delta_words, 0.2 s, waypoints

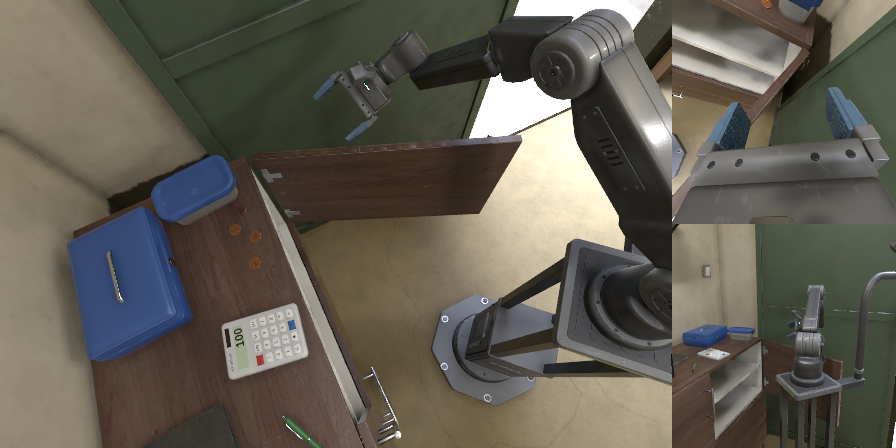R -69 600 502, -80 49 -34, -57 -49 65, 94. Camera 860, -11 91 39, 99 12 0

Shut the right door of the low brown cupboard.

R right 39 down 21 away 30 tipnear 4 ccw 1 tipright 4
